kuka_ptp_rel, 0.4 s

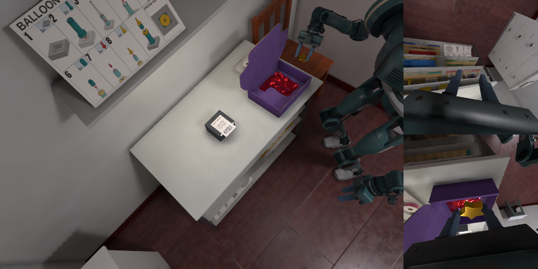R joints -12 30 29 135 66 -101 148, 335 -306 142, 39 40 -83, -72 69 -1, 51. L joints -35 55 34 128 58 -68 -34, 376 417 136, 57 -6 -82, 64 65 40, 40. Torso joints 383. Base. Camera 757 597 1247, 13 -45 -88, -97 11 -20

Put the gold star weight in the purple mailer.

R: PTP_REL {A1 21.22, A2 7.70, A3 -30.07, A4 -12.37, A5 -1.44, A6 -0.23, A7 -4.49}
R: GRIP(41.0)
L: PTP_REL {A1 -0.03, A2 -0.01, A3 0.09, A4 0.02, A5 0.06, A6 -0.03, A7 -0.03}
